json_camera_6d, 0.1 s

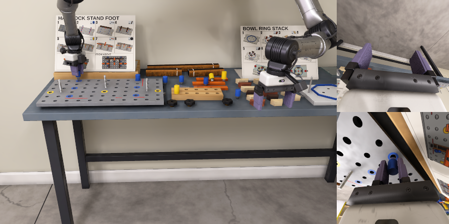R -456 -200 1588, 0 90 44, 46 -39 80, 24. L 334 -27 1007, 0 90 44, -98 9 -18, 94. Base. Camera 593, 0 -90 -44
{"right": {"position": [-0.456, -0.200, 1.588], "rotation": [-0.887, -0.201, 0.416, 0.462, -0.386, 0.799], "gripper": 0.024}, "left": {"position": [0.334, -0.027, 1.007], "rotation": [0.201, 0.427, -0.881, -0.980, 0.086, -0.182], "gripper": 0.094}, "base": [0.000, 0.000, 0.000]}

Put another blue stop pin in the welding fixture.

{"right": {"position": [-0.456, -0.194, 1.592], "rotation": [-0.887, -0.201, 0.416, 0.462, -0.385, 0.799], "gripper": 0.000}, "left": {"position": [0.333, -0.027, 1.007], "rotation": [0.201, 0.427, -0.881, -0.980, 0.086, -0.182], "gripper": 0.094}, "base": [0.000, 0.000, 0.000]}
